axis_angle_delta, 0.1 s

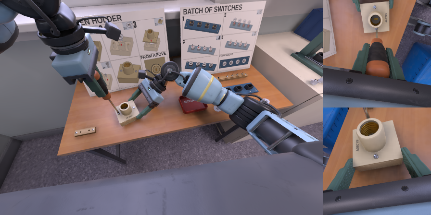R 493 71 27, -31 76 -57, 93 38 0, 86. L 464 138 189, 0 -1 -100, -100 -7 0, 29. Camera 224 -9 426, 54 -7 -84, -13 -99 0

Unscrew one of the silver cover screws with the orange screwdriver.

right rotation: 0.40 -0.49 -0.77 0.1; gripper: 7.7
left position: 0.1 0.1 0.0; rotation: 0.00 0.00 -1.00 29.0; gripper: 0.0
